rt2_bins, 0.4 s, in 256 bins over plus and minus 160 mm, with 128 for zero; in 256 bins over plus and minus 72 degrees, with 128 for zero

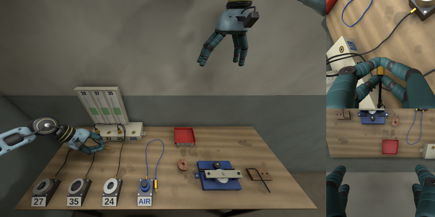R 532 -203 457, 0 0 -100, 0 100 0, 112, tips 19 -66 131, 19 66 131, -19 66 131, -19 -66 131. L 419 300 98, 15 -50 -85, -76 50 -43, 0, tips 18 5 129, 19 -5 130, -19 -9 131, -19 9 131. Base. Camera 138 1 579, 75 -1 -66, -1 -100 0

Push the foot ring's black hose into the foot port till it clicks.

0 128 128 128 128 128 128 0 128 128 128 128 128 128 128 128 128 128 128 128 135 131 138 143 114 107 255 128 128 128 128 128 128 128 128 128 128 128 128 128 128 128
